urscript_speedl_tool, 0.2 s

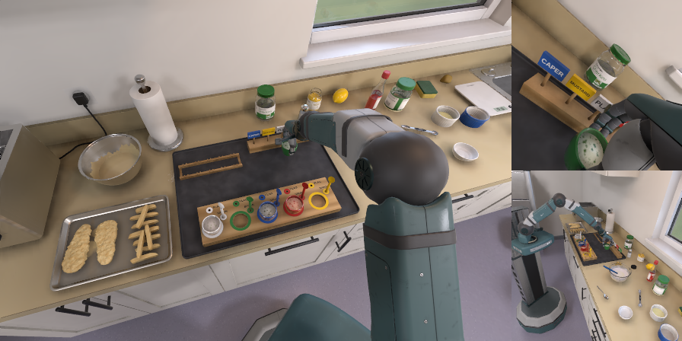R 121 660 580, 0 100 1, -11 -1 99, 49, tips 15 14 125, 24 78 125, 7 78 125. Base. Head 40 55. Camera 738, 0 82 58, 100 0 0

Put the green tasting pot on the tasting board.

speedl(in_tool([0.010, -0.014, -0.209, 0.00, 0.00, 0.00]), a=5)
rq_move(163)
set_thumb([0.000, 0.000, 0.000])
set_index([0.000, 0.000, 0.000])
set_middle([0.000, 0.000, 0.000])
set_base([0.000, 0.000, 0.00])
set_head([0.00, 0.00])
